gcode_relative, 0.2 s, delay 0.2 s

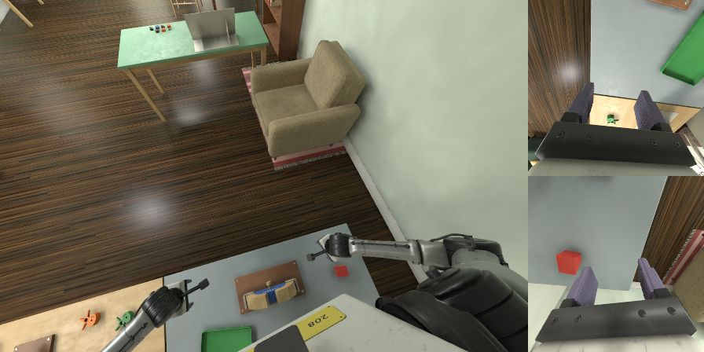R 131 -290 143, -1 1 -100, 99 17 -1, 64. L 206 295 229, 0 0 -100, -99 14 0, 64. Base. Camera 215 -24 1008, 38 -16 -91, -39 -92 0

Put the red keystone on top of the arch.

T1 G91 G1 X1.5 Y-2.7 Z-1.8
